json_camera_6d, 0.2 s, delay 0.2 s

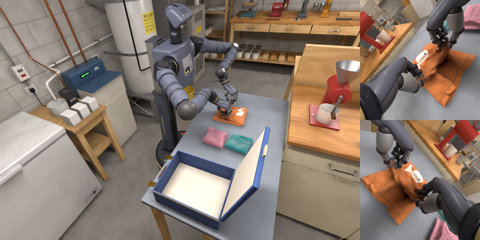R 294 -44 1242, 15 74 65, 99 -9 -13, 3, tips 16 40 122, 21 57 124, 4 59 124, -13 55 121, -27 57 110. L 356 -128 1334, 11 80 59, -62 -41 67, 1, tips 16 -41 123, 21 -57 125, 4 -57 125, -13 -53 122, -27 -55 109. Base. Camera 854, -9 -76 -64
{"right": {"position": [0.294, -0.044, 1.242], "rotation": [0.041, -0.664, 0.746, 0.987, -0.088, -0.133], "gripper": 0.003, "thumb": [0.016, 0.040, 0.122], "index": [0.021, 0.057, 0.124], "middle": [0.004, 0.059, 0.124], "ring": [-0.013, 0.055, 0.121], "little": [-0.027, 0.057, 0.110]}, "left": {"position": [0.356, -0.128, 1.334], "rotation": [-0.775, 0.436, -0.458, -0.624, -0.406, 0.668], "gripper": 0.001, "thumb": [0.016, -0.041, 0.123], "index": [0.021, -0.057, 0.125], "middle": [0.004, -0.057, 0.125], "ring": [-0.013, -0.053, 0.122], "little": [-0.027, -0.055, 0.109]}, "base": [0.000, 0.000, 0.000]}

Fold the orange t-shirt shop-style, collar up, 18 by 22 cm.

{"right": {"position": [0.285, -0.034, 1.258], "rotation": [0.043, -0.658, 0.752, 0.982, -0.109, -0.152], "gripper": 0.000, "thumb": [0.016, 0.042, 0.122], "index": [0.020, 0.056, 0.124], "middle": [0.004, 0.059, 0.125], "ring": [-0.013, 0.055, 0.121], "little": [-0.027, 0.057, 0.110]}, "left": {"position": [0.347, -0.118, 1.349], "rotation": [-0.774, 0.444, -0.452, -0.620, -0.381, 0.686], "gripper": 0.000, "thumb": [0.016, -0.043, 0.122], "index": [0.021, -0.054, 0.124], "middle": [0.004, -0.057, 0.124], "ring": [-0.013, -0.053, 0.122], "little": [-0.027, -0.056, 0.109]}, "base": [0.000, 0.000, 0.000]}
